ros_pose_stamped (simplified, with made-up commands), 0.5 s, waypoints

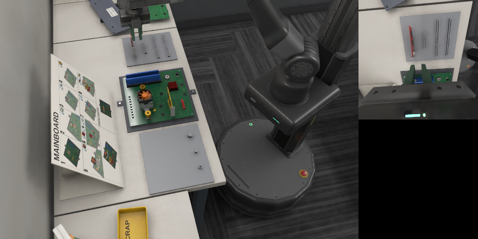R 437 -504 972, 0 0 -100, -91 41 0, 17. Base. Camera 948 420 1882, -36 -45 -82, -79 61 1
pose: {position: {x: 0.4372, y: -0.5042, z: 0.9724}, orientation: {x: -0.543, y: 0.840, z: 0.000, w: 0.002}}
gripper: {position: 0.0170}
base: {forward: 0.0000, left: 0.0000, turn_left: 0.000}

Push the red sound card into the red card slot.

pose: {position: {x: 0.4270, y: -0.5620, z: 0.9543}, orientation: {x: -0.543, y: 0.840, z: -0.002, w: 0.001}}
gripper: {position: 0.0194}
base: {forward: 0.0001, left: -0.0001, turn_left: 0.000}
